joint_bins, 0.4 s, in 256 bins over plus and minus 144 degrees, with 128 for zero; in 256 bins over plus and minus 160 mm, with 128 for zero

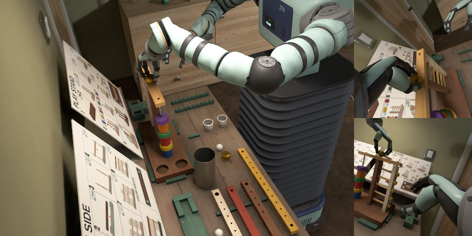R joints 9 60 -31 138 8 -47 102, 418 -164 210, 46 54 -71, 86 -8 50, 46, tips 12 10 105, 18 69 105, 4 68 105. L joints 82 44 -59 86 108 -76 21, 549 43 307, -1 1 -100, -54 84 1, 19, tips 13 -23 105, 18 -54 105, 3 -55 105. Torso joints 307. Base. Camera 691 941 882, -18 -75 -64, -95 30 -9

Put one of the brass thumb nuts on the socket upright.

128 128 128 128 128 128 128 146 128 128 128 128 128 128 128 128 128 137 127 117 136 113 116 187 110 128 133 128 128 122 128 129 122 128 127 128 128 128
